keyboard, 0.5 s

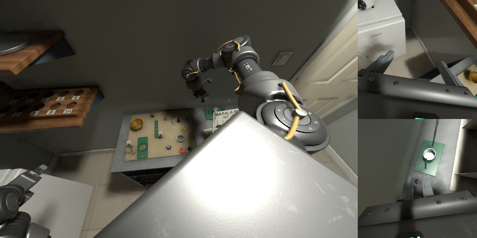R 181 603 635, 45 84 30, 55 0 -84, 20. L -546 474 67, -61 69 38, 54 0 84, 110. Base. Head -41 54. Camera 811, 0 81 59, 100 0 0

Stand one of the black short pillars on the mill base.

R> d41 r15 s2 e5 x10
